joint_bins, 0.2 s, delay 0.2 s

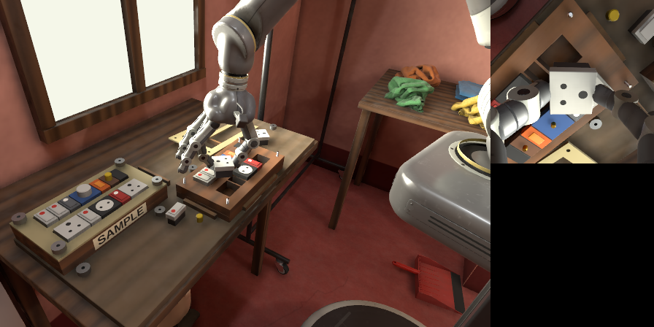R joints -25 29 2 113 -3 42 -52, 504 253 133, 0 11 -99, 47 88 9, 40, tips 0 -33 175, 30 95 176, 0 30 177, -30 96 176. Torso joints 769. Camera 4 662 566, 59 -57 -57, -66 -75 7

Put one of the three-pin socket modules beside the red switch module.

136 125 115 136 141 121 152 42 128 128 128 128 128 128 128 128 128 128 128 128 128
